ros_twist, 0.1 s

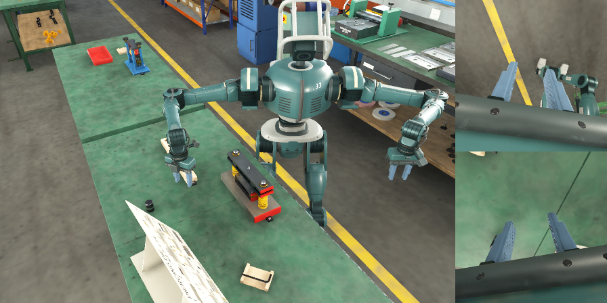R 417 -468 131, 0 1 -100, 44 90 0, 48. L 400 350 150, 0 0 -100, 3 -100 0, 40. Base. Camera 1452 -200 1067, -79 -7 -61, -6 100 -4

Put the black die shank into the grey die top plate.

right_twist: {linear: {x: 0.068, y: -0.265, z: -0.094}, angular: {x: 0.00, y: 0.06, z: -1.00}}
right_gripper: {position: 0.048}
left_twist: {linear: {x: 0.000, y: 0.000, z: 0.000}, angular: {x: 0.00, y: 0.00, z: 0.00}}
left_gripper: {position: 0.040}
cmd_vel: {linear: {x: 0.000, y: 0.000}, angular: {z: 0.00}}
